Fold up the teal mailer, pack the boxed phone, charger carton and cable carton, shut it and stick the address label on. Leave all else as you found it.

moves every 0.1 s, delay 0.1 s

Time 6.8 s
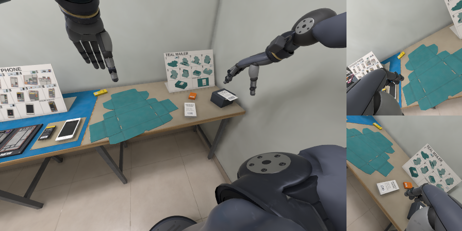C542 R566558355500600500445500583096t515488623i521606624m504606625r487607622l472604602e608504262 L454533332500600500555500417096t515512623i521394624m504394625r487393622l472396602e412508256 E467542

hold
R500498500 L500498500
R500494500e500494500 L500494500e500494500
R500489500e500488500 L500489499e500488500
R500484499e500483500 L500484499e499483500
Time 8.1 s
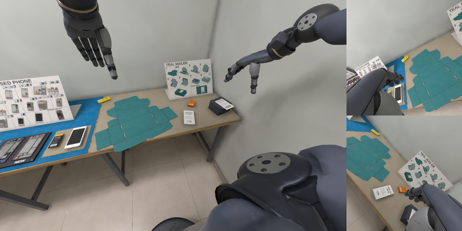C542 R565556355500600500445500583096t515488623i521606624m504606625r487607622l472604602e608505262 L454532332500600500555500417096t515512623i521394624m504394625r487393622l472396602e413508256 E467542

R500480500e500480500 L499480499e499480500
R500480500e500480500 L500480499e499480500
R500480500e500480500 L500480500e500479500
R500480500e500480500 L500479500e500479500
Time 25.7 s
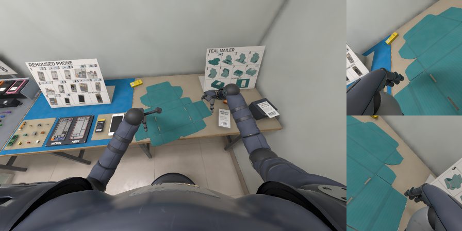C557 R553651366502600495465506594096t515488623i521606624m504606625r487607622l472604602e585618272 L455652332502600495535495407096t515512623i521394624m504394625r487393622l472396602e423630246 E501557

R487526519 L487524511
R491522518 L491522516
R495513511 L494513512
R498504504
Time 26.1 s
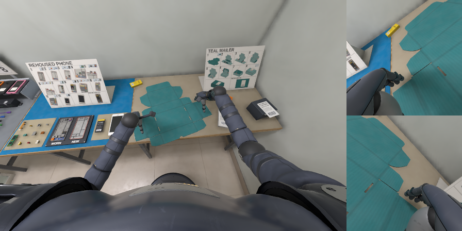C557 R545663374502600494464506593096t515488623i521606624m504606625r487607622l472604602e576617279 L447663336502600495537494407096t515512623i521394624m504394625r487393622l472396602e419629244 E501557

hold
hold
hold
hold
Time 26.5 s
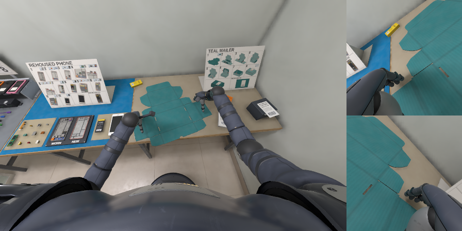C557 R545664376502600495464505593096t515488623i521606624m504606625r487607622l472604602e575617280 L447664337502600495537495407096t515512623i521394624m504394625r487393622l472396602e419629245 E501557

R498504505 L499505504
R497508509 L498509507
R497511507 L498511506
R499512503 L499511502
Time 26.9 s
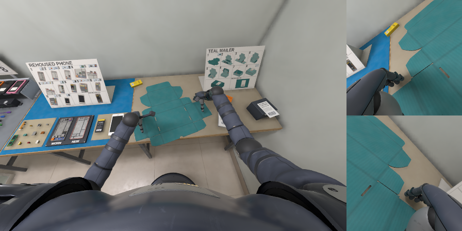C557 R544665378502600495464505593096t515488623i521606624m504606625r487607622l472604602e574616282 L446666338502600495537495407096t515512623i521394624m504394625r487393622l472396602e420629246 E501557

R500507500 L500506500
hold
hold
hold
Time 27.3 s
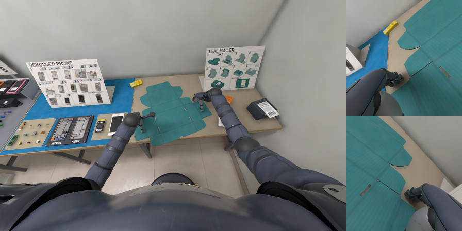C557 R544668378502600495464505593096t515488623i521606624m504607625r487607622l472604602e573616282 L446668339502600495537495407096t515512623i521394624m504393625r487393622l472396602e420629245 E501557

hold
R500501500 L500501500
hold
L500502500
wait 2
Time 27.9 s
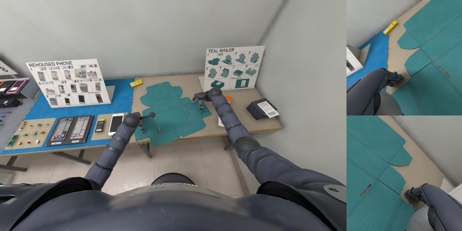C557 R544668378502600495464505593096t515488623i521606624m504607625r487607622l472604602e573616282 L446668339502600496537495407096t515512623i521394624m504394625r487393622l472396602e420629245 E501557

hold
R499501497 L501501498
R498502494m500499501 L502501495
R497502493 L503501493
R497502492m501497501 L503501493m500502501
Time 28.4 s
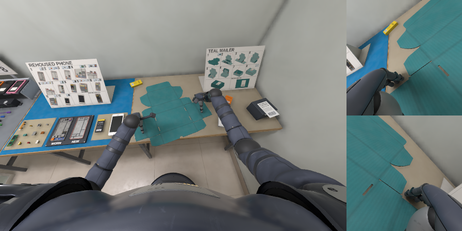C557 R543668377502600496464505593096t515488623i521606624m503609625r487607622l472604602e573617281 L447668338502600496537495407096t515512623i521394624m504392625r487393622l472396602e420629244 E501557

R499502492 L501502495m500503501
R500502491m501496501 L499502496499501500500
R501503487499501500500m501496501 L498502494499502500500m500505501
R502503483499503500500m501495501 L498502491499503500500
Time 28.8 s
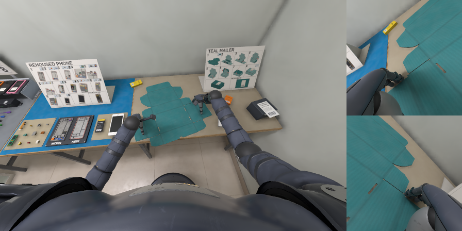C557 R543668373501600496464504593096t515488623i521606624m504608625r487607622l472604602e574618278 L447669336502600496536495407096t515512623i521394624m504391625r487393622l472396602e420629242 E501557

R503503477499503499500 L498502487499503500500m500506501
R503502472498503499500 L498502485499503499500
R503502471498504500500m500495500 L497502484499504499500m499505501
R503503472498504500500 L497502485499504500500m499505501
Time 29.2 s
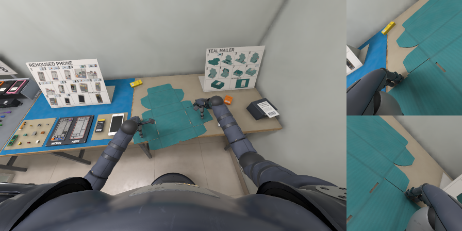C557 R544668363502600496469504595096t515488623i521607624m505607625r487607622l472604602e577622269 L446669330502600496531496405096t515512623i521394624m504393625r487393622l472396602e417628238 E501557

R502503475498504500500 L497502487499503500500
R502502480i500499501 L498502490498502500500
R501502485499502500500m499496501 L499502492498502500500
R501503490 L499503495
